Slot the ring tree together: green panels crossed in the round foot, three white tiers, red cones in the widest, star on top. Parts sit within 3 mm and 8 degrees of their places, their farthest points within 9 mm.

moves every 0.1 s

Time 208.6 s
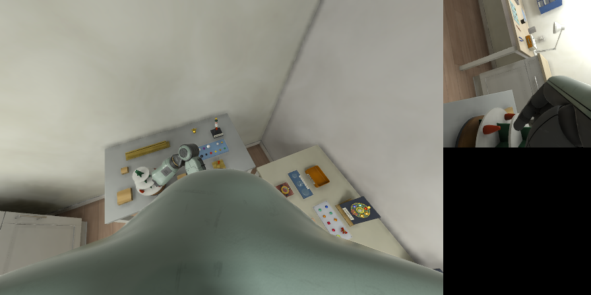C561 R426688309454585527435489424023t519527649i520585650m508553590r486548579e501664244

R519491538495526499500
R518494542495528499500
R516496544495528499500
R515500545495528499500
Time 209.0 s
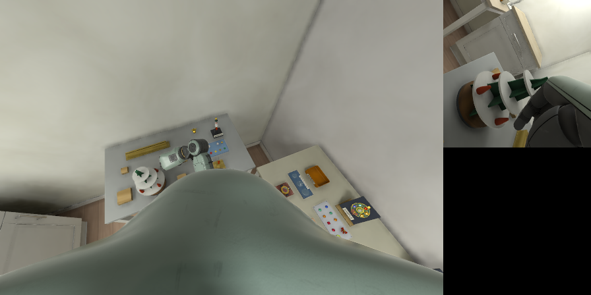C561 R433686325467588535413485453023t519527649i520586650m508553590r486548579e501664246

R513503547495528499500
R511507549495528499500
R510510551496528499500
R508512551496528499500
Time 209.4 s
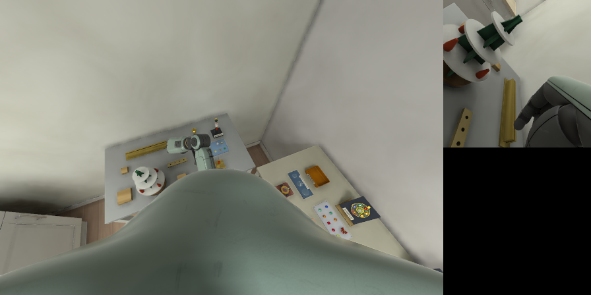C561 R440690350485592537401484500023t519527649i520586650m508553590r486548579e500663252

R508512551496528500500
R507513552496528500500
R507513552496528499500
R507513551496528499500
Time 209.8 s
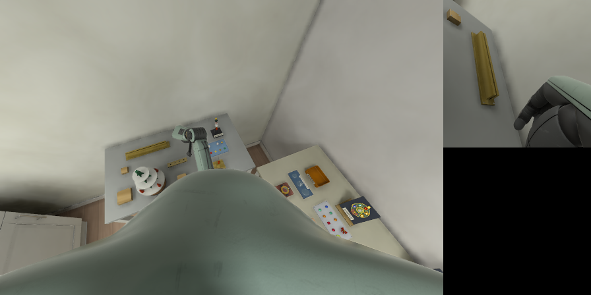C561 R444696372501595532410487542023t519527649i520586650m508553590r486548579e496662263

R508513551496528499500
R508513550495528499500
R508513547495527499500
R508514543496527499500
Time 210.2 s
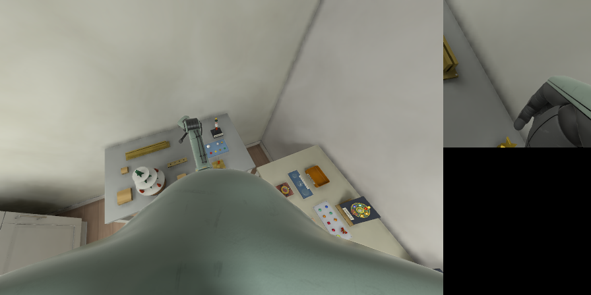C561 R449702393513597520436493576023t519527649i520586650m508553590r486548579e491656278

R509515540496527499500
R508513535496525499500
R507511529497522499500
R505509520498516499500
